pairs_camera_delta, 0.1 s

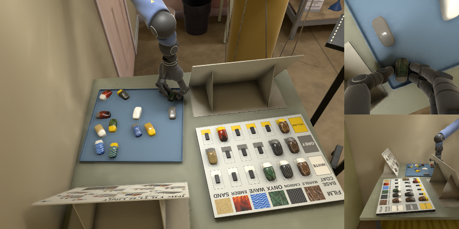R 4 -98 1167, 6 61 79, -87 -35 34, 39, tips 0 -31 176, 15 30 178, -15 31 178. Base. Camera 886, -6 -61 -79

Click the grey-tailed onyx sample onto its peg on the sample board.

position x=+0 y=-1 z=-1 rotation rx=+0.1 ry=+0.1 rz=-0.1 grip=+1 thumb thumb_x=+0 thumb_y=-1 thumb_z=+1 index index_x=+0 index_y=+0 index_z=+1 middle middle_x=+0 middle_y=-1 middle_z=+0 | base forward=+0 left=+0 turn_left=+0.0
